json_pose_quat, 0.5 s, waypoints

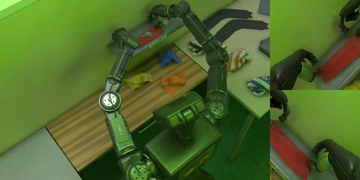R 644 -376 1178, 26 6 -96, 94 23 26, 26, tips 15 26 124, 24 67 125, 6 68 125, -10 41 66, -21 39 60. L 639 -162 1182, 27 -7 -96, -93 24 -28, 26, tips 15 -26 124, 23 -67 126, 7 -67 125, -10 -40 66, -22 -39 60. Base. Camera -325 439 2433, 46 -31 -83, -62 -79 -5
{"right": {"position": [0.644, -0.376, 1.178], "rotation": [0.082, 0.610, 0.781, 0.105], "gripper": 0.026, "thumb": [0.015, 0.026, 0.124], "index": [0.024, 0.067, 0.125], "middle": [0.006, 0.068, 0.125], "ring": [-0.010, 0.041, 0.066], "little": [-0.021, 0.039, 0.060]}, "left": {"position": [0.639, -0.162, 1.182], "rotation": [0.086, -0.605, 0.784, -0.111], "gripper": 0.026, "thumb": [0.015, -0.026, 0.124], "index": [0.023, -0.067, 0.126], "middle": [0.007, -0.067, 0.125], "ring": [-0.010, -0.040, 0.066], "little": [-0.022, -0.039, 0.060]}, "base": [0.000, 0.000, 0.000]}

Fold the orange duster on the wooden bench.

{"right": {"position": [0.625, -0.393, 1.209], "rotation": [0.075, 0.555, 0.821, 0.108], "gripper": 0.027, "little": [-0.021, 0.039, 0.059]}, "left": {"position": [0.618, -0.133, 1.212], "rotation": [0.074, -0.528, 0.838, -0.117], "thumb": [0.015, -0.026, 0.125], "index": [0.024, -0.068, 0.125], "ring": [-0.010, -0.041, 0.065], "little": [-0.021, -0.039, 0.059]}}
